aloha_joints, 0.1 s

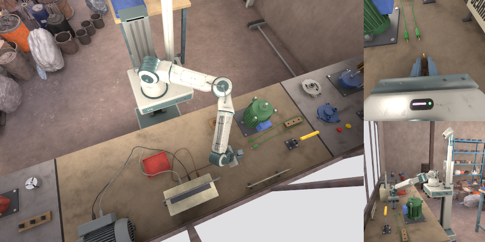R joints -56 85 -64 89 128 93 53, 600 342 21, 4 77 -63, 100 -4 1, 17. Torso joints 543. Base. Camera 689 -75 1044, -37 16 -92, 35 94 2
[-0.985, 1.486, -1.124, 1.557, 2.226, 1.625, 0.921, 0.15, 0.543, 0.000, 0.000, 0.000]

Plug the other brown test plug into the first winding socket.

[-0.985, 1.486, -1.124, 1.557, 2.226, 1.625, 0.921, 0.00, 0.543, 0.000, 0.000, 0.000]
